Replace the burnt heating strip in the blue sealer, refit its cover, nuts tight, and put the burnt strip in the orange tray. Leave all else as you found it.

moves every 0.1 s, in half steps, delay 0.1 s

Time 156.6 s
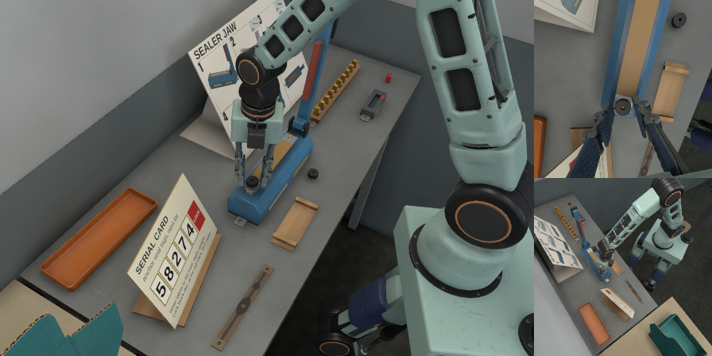C546 R507684423500600501600500507034e551546388

R500500500498398499500
R500500500500398500500
R500500500500400500500
R501500498498398499500
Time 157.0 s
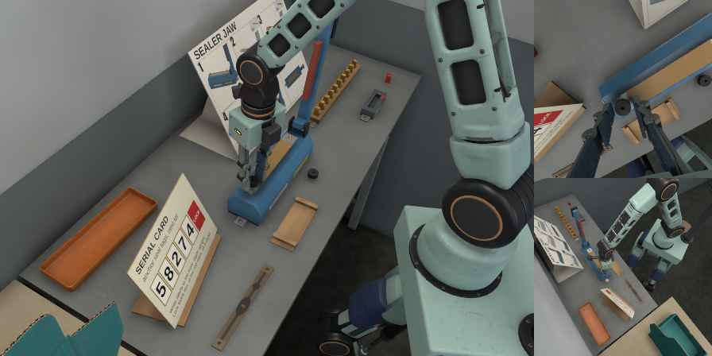C546 R507684423500600501566500575034e556546393

R500500500498398499500
R500500500500398500500
R500500500500396500500
R500500500498400499500
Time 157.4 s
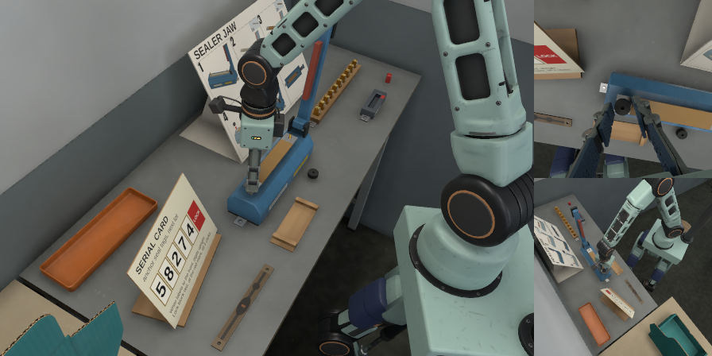C546 R508684423500600500493500600034e560547399

R500500500498400499500e523510532
R500502500500398500500
R500500500500400500500
R498500499498406499484
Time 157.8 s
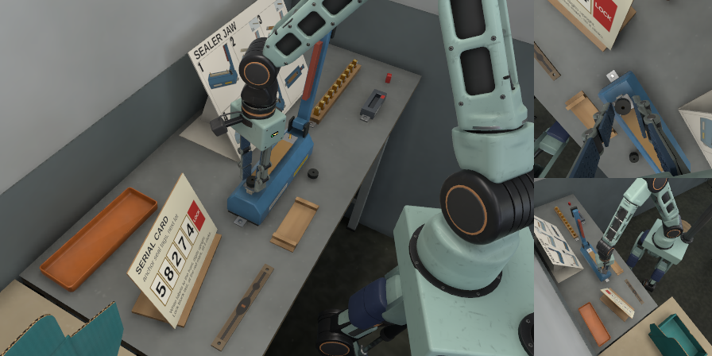C546 R508684423500600500425500567034e564549405

R500500500500440500500
R500500500500486500500
R500500500500534500500
R500500500500570500500
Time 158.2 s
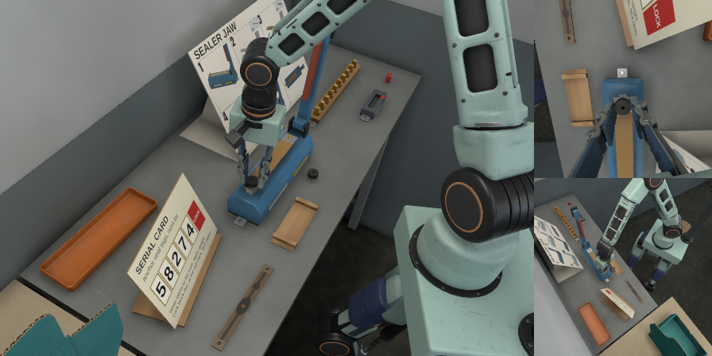C546 R508684423500600500404500528025e566550408

R500500500500584500500
R500500500502588501500
R500500500502586501490
R500500500502586501500
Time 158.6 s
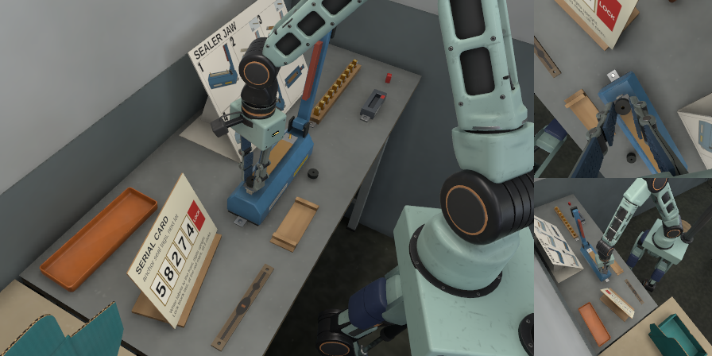C546 R508684423500600500435500576025e563548403

R500500500502586501500e488494481
R500500500502584501500
R500500500500578500500
R500498500500570500500
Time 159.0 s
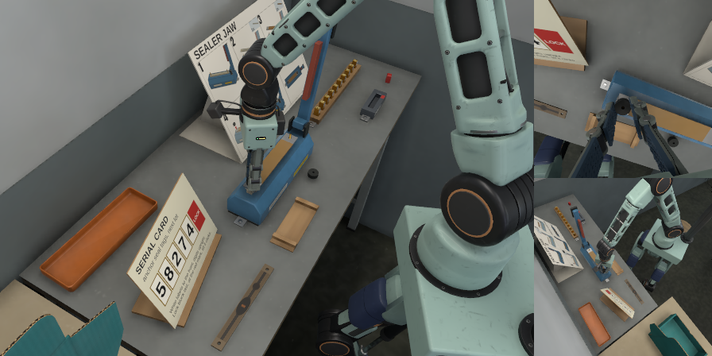C546 R508684423500600500494500600025e560547399

R499498502502568501500
R499498502502562501500
R499498502500538500500
R499498502500516500500
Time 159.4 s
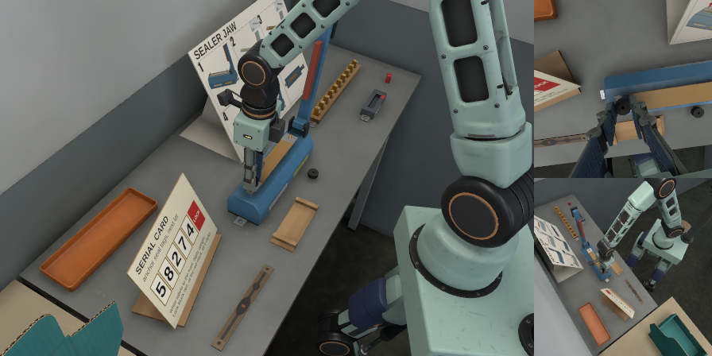C546 R508684422500600500543500590024e557547395

hold
hold
R500498500502502501510
R500498500502502501506
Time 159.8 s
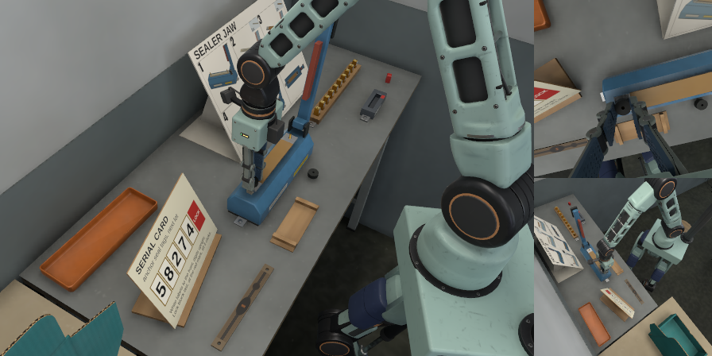C546 R508684423500600500548500587024e557547395

hold
hold
R500502500498500499508
hold
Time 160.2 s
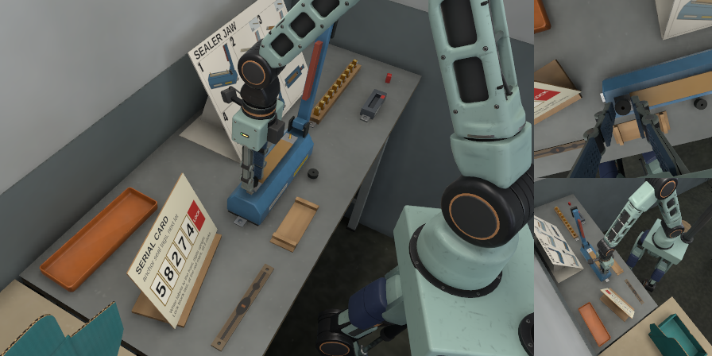C546 R507684423499600500549500587031e557546395

hold
hold
hold
hold
R500480500
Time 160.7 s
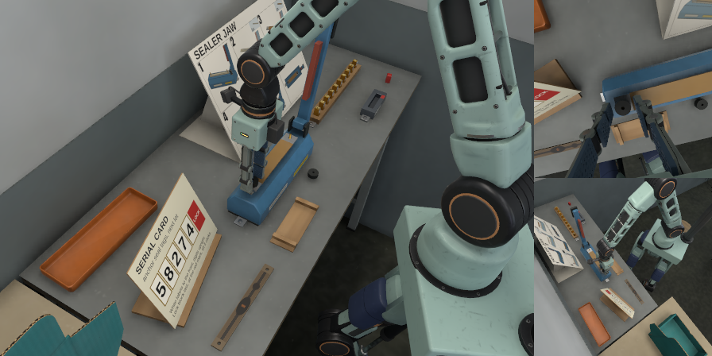C546 R507684423500600500549500587038e557547395

R505464503
R528466519
R552476537
R571488553
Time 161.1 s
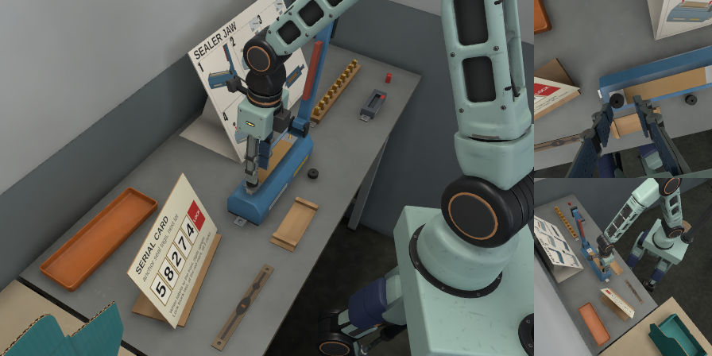C546 R511678425500600500549500587038e561544393

R578496557
R580500558
R582500559
R580500558
